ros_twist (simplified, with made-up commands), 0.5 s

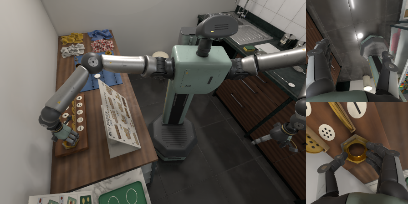R 363 -758 854, 0 0 -100, 22 97 0, 45, tips 0 -33 145, 23 30 146, 0 30 146, -23 30 146. L 434 374 935, 0 0 -100, 0 -100 0, 126, tips 0 76 145, 23 -74 147, 0 -74 147, -23 -74 147. Base. Camera 741 -310 1706, -61 5 -79, 4 100 4

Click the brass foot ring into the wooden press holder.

right_twist: {linear: {x: -0.003, y: -0.002, z: 0.046}, angular: {x: 0.00, y: 0.00, z: 0.00}}
right_gripper: {position: 0.038}
right_thumb: {thumb_x: 0.000, thumb_y: 0.011, thumb_z: 0.000}
right_index: {index_x: 0.000, index_y: -0.012, index_z: 0.000}
right_middle: {middle_x: 0.000, middle_y: -0.015, middle_z: 0.000}
right_ring: {ring_x: 0.000, ring_y: -0.015, ring_z: 0.000}
left_twist: {linear: {x: 0.002, y: -0.003, z: 0.000}, angular: {x: 0.00, y: 0.00, z: 0.00}}
left_gripper: {position: 0.126}
left_thumb: {thumb_x: 0.000, thumb_y: 0.000, thumb_z: 0.000}
left_index: {index_x: 0.000, index_y: 0.000, index_z: 0.000}
left_middle: {middle_x: 0.000, middle_y: 0.000, middle_z: 0.000}
left_ring: {ring_x: 0.000, ring_y: 0.000, ring_z: 0.000}
cmd_vel: {linear: {x: 0.000, y: 0.000}, angular: {z: 0.000}}
